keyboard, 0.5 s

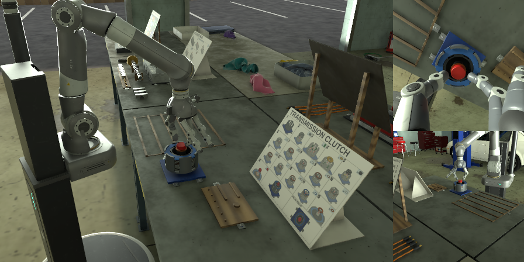R -58 610 1141, 0 100 0, 72 0 -69, 43, tips 0 -34 176, 30 123 158, 0 32 178, -30 125 157. Base. Camera 1601, 0 45 89, 100 0 0

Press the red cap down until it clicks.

> x24 thumb 0 9 -1 middle 0 -9 0
